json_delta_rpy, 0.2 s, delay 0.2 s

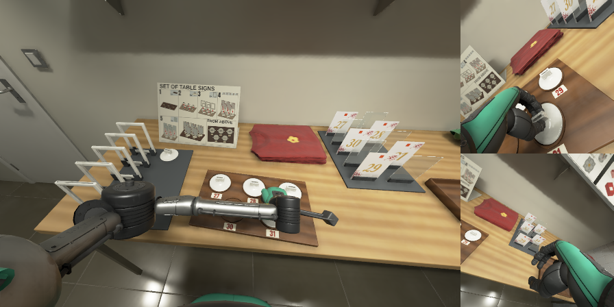R 239 -471 454, 1 0 -100, 98 -21 1, 22, tips 15 28 124, 24 65 125, 6 65 125, -10 40 66, -21 39 59. L 384 -120 46, 3 3 -100, -100 9 -3, 9, tips 15 -34 124, 24 -57 125, 6 -57 125, -10 -42 56, -22 -42 51. Base. Head 4 41. Camera 98 6 567, 73 6 -68, 8 -100 0

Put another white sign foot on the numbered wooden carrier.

{"left": {"grip": 0.13, "thumb": {"thumb_x": 0.0, "thumb_y": 2.0, "thumb_z": 0.1}, "index": {"index_x": 0.2, "index_y": -2.6, "index_z": 0.2}, "middle": {"middle_x": 0.2, "middle_y": -2.2, "middle_z": 0.2}}}
